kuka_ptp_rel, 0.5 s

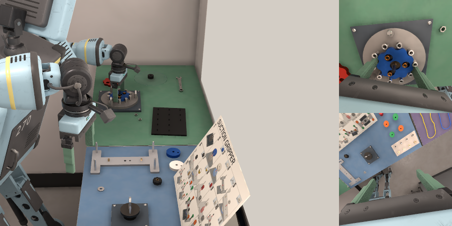R joints -1 136 35 96 132 -91 29, 436 -345 390, 0 0 -100, 0 -100 0, 110. L joints -40 56 59 112 73 -91 -7, 211 611 42, 0 1 -100, 0 -100 -1, 93. Torso joints 460. Base. Camera 833 -1208 1047, -18 85 -50, 97 23 4

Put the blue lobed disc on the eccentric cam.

R: PTP_REL {A1 -0.06, A2 0.07, A3 0.02, A4 -0.04, A5 0.02, A6 0.02, A7 0.01}
L: PTP_REL {A1 0.05, A2 0.10, A3 0.03, A4 -0.18, A5 0.09, A6 -0.07, A7 -0.07}
L: GRIP(107.8)
